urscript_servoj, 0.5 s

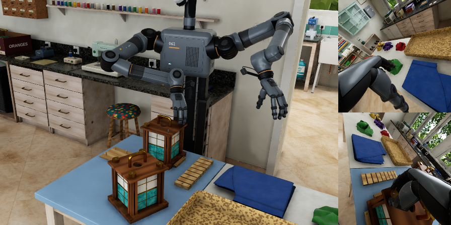R joints 67 39 -95 131 22 -76 92, 382 77 198, -2 0 -100, 89 46 -2, 20, tips 16 29 123, 25 67 124, 6 65 123, -14 43 56. L joints 39 125 -52 116 -101 53 -111, 452 474 339, -1 0 -100, -71 -70 1, 96, tips 17 13 122, 29 -106 123, 6 -107 125, -18 -107 121. Torso joints 775. Base. Camera 1789 485 824, -88 -29 -37, -33 94 3
servoj([1.1699, 0.6770, -1.6660, 2.2871, 0.3816, -1.3185, 1.6007]) # right
rq_move(201) # right
set_thumb([0.016, 0.029, 0.123]) # right
set_index([0.025, 0.067, 0.124]) # right
set_middle([0.006, 0.065, 0.123]) # right
set_ring([-0.014, 0.043, 0.056]) # right
servoj([0.6859, 2.1732, -0.9029, 2.0183, -1.7564, 0.9238, -1.9429]) # left
rq_move(0) # left
set_thumb([0.017, 0.013, 0.122]) # left
set_index([0.029, -0.106, 0.123]) # left
set_middle([0.006, -0.107, 0.125]) # left
set_ring([-0.018, -0.107, 0.121]) # left
set_torso([0.775])
set_base([0.000, 0.000, 0.0000])

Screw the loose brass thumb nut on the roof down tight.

servoj([1.4645, 0.8250, -1.8231, 2.2301, 0.8006, -0.5583, 0.7089]) # right
rq_move(190) # right
set_thumb([0.016, 0.028, 0.123]) # right
set_index([0.025, 0.069, 0.124]) # right
set_middle([0.006, 0.067, 0.123]) # right
set_ring([-0.013, 0.042, 0.057]) # right
servoj([0.6859, 2.1728, -0.9041, 2.0149, -1.7536, 0.9220, -1.9471]) # left
set_base([0.000, 0.000, -0.0002])
